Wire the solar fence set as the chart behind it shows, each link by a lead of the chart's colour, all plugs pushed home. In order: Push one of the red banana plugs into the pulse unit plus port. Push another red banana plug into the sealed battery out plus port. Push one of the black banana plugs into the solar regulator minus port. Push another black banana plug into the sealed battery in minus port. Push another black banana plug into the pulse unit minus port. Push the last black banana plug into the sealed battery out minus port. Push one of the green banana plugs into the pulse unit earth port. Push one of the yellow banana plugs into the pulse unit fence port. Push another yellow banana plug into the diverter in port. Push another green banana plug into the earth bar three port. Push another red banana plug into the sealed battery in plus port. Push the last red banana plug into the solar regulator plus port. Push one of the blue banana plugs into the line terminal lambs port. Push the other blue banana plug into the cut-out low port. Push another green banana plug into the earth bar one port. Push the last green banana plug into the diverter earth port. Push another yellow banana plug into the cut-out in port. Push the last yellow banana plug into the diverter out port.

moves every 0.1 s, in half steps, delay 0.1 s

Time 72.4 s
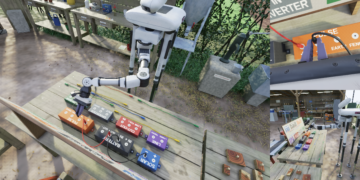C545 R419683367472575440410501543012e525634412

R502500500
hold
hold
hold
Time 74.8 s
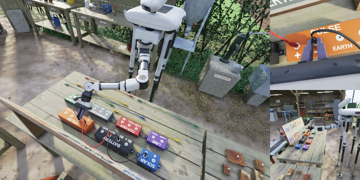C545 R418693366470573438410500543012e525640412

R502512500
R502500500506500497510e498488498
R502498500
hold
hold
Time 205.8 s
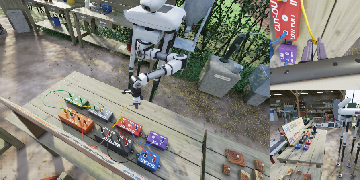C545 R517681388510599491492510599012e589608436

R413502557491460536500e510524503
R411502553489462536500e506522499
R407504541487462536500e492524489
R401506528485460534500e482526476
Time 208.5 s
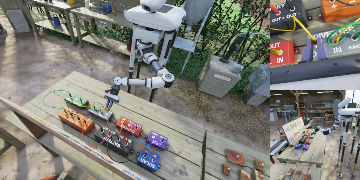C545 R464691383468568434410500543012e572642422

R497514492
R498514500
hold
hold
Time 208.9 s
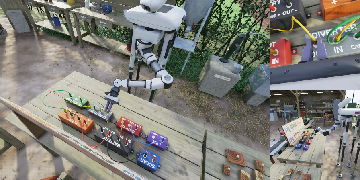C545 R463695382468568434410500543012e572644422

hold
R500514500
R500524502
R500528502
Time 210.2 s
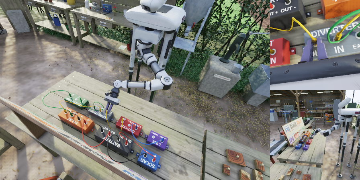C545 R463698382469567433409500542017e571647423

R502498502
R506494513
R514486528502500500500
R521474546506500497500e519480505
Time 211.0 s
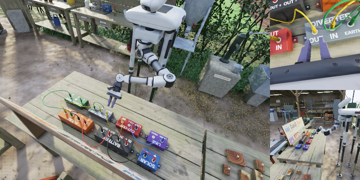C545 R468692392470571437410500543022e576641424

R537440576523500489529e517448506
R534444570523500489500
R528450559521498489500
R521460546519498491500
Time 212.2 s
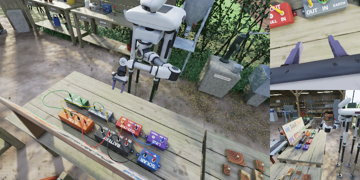C545 R480672417481589459410500543066e579628426

hold
hold
hold
hold
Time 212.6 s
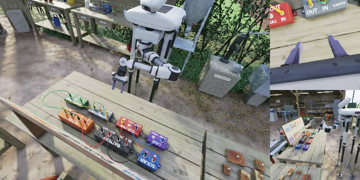C545 R480672417481589459410500543066e579628426

hold
hold
hold
hold
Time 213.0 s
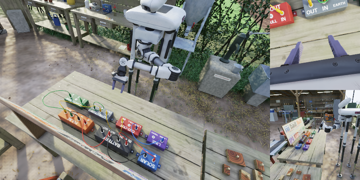C545 R480672417481589459410500543066e579628426

done
